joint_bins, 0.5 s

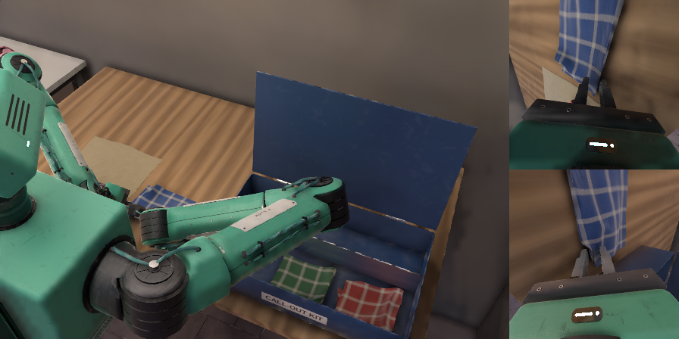R joints 82 27 -115 139 -150 95 29, 411 -84 27, 59 0 -81, 81 0 59, 23. L joints 94 26 -128 141 31 -86 38, 412 114 24, 59 0 -81, -81 0 -59, 21. Torso joints 590. Base. Camera -251 -576 1041, 65 31 -69, 43 -90 1

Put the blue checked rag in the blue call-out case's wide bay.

144 139 157 122 213 102 100 61 150 144 150 123 211 168 88 56 129 128 128 128
